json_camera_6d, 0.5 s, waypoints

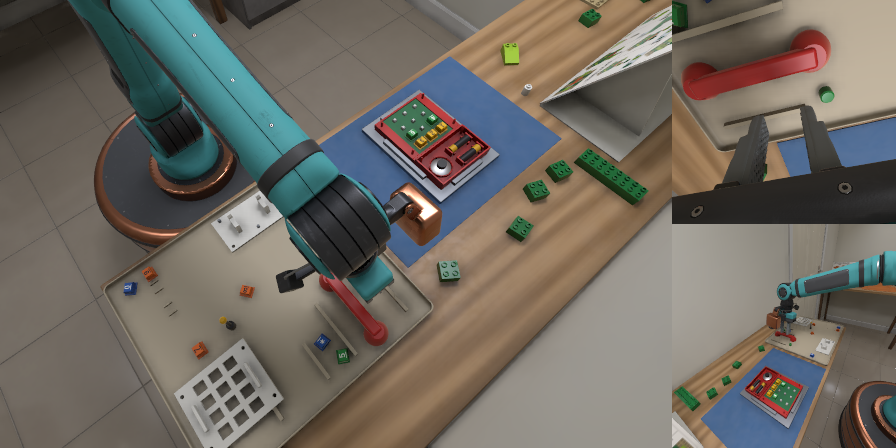R 38 76 594, 16 32 93, -61 -71 35, 30. Camera 646, -3 -42 -91
{"arm": {"position": [0.038, 0.076, 0.594], "rotation": [-0.777, 0.624, -0.085, -0.610, -0.712, 0.348], "gripper": 0.030}}

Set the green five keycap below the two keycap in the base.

{"arm": {"position": [0.004, 0.184, 0.560], "rotation": [-0.951, 0.278, 0.134, -0.199, -0.886, 0.419], "gripper": 0.030}}
